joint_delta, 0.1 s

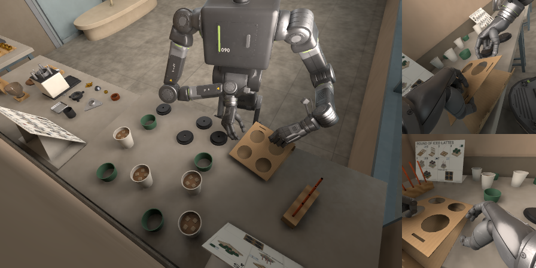R joints 26 19 -100 120 -33 -92 131, 242 69 46, 29 55 -78, 93 -35 10, 46, tips 15 17 124, 24 77 125, 7 77 125, -10 41 66, -21 39 59. L joints -22 32 14 120 80 -75 -54, 262 239 58, 0 -27 -96, -50 83 -23, 11, tips 17 -29 107, 18 -66 107, 6 -43 72, -10 -41 64, -21 -39 58. Torso joints 387. Base. Camera 880 139 847, -58 -24 -78, -29 95 -9

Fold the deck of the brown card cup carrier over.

R548495522547582447420521t500489500i500511500m500511500r500500500l501500499 L504503495496505494495499t500499499i500500500m500500499r500500499l500500499 B500500500
